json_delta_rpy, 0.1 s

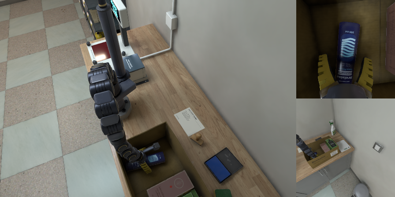R 341 -84 946, 16 30 -94, 87 -49 -1, 71. Camera 555 -211 1817, -44 35 -83, 68 73 -5

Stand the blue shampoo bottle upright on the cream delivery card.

{"arm": {"position": {"x": 0.1, "y": -0.2, "z": -2.6}, "grip": 0.79}}
